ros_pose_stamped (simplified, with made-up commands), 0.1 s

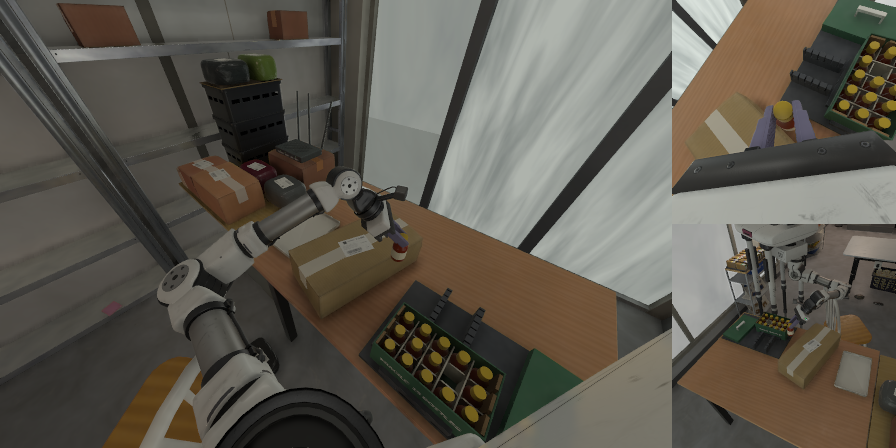R 578 -336 254, -28 -64 -72, -91 40 -1, 24. Base. Head -21 41. Camera 249 -30 668, 70 -26 -66, -35 -94 0
pose: {position: {x: 0.5775, y: -0.3362, z: 0.2536}, orientation: {x: 0.504, y: -0.778, z: 0.208, w: 0.312}}
gripper: {position: 0.0238}
base: {forward: 0.0000, left: 0.0000, turn_left: 0.000}
head: {pan: -0.359, tilt: 0.722}

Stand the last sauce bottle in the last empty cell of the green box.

pose: {position: {x: 0.5206, y: -0.3369, z: 0.2534}, orientation: {x: 0.437, y: -0.817, z: 0.177, w: 0.332}}
gripper: {position: 0.0199}
base: {forward: -0.0002, left: 0.0001, turn_left: 0.000}
head: {pan: -0.356, tilt: 0.722}
